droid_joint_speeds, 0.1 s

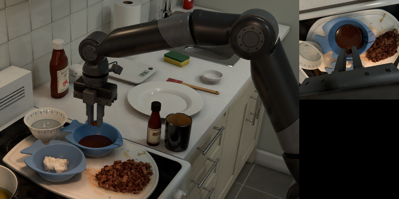R joints 50 27 14 85 -7 69 -86, 518 -391 111, 0 -1 -100, -79 62 0, 17. Camera 748 709 809, -29 -83 -48, -95 30 6

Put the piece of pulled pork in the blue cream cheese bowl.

[-0.26, 0.17, 0.15, -0.21, -0.03, 0.06, -0.04, 0.87]
